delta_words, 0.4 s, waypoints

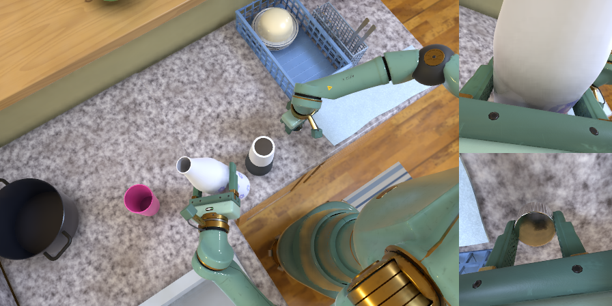R 206 1060 407, 1 100 -1, -79 0 -61, 44. L -35 846 205, 1 25 97, 91 -40 9, 79. Camera 1110, 0 96 29, 100 0 0

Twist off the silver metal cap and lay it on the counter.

R down 31 tipaway 0 close 10 L left 2 down 2 near 3 tipaway 2 ccw 2 tipright 6 close 10
